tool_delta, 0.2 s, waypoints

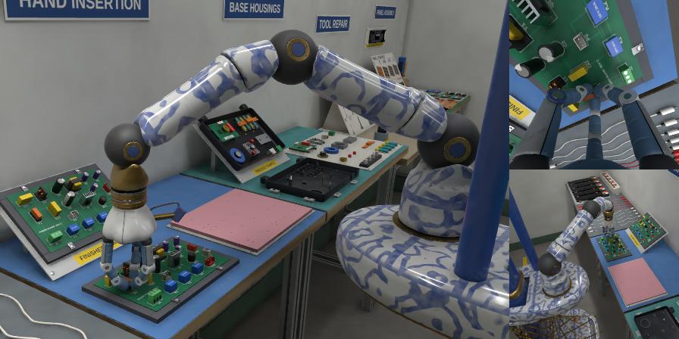R -195 488 814, 1 100 0, -4 0 -100, 4, tips 0 -11 147, 6 4 145, -10 8 146. Base. Camera 510, 2 31 95, 100 -5 0

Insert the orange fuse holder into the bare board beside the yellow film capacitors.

R500500504500500500496t500504498i499500500m504495498 B500500500
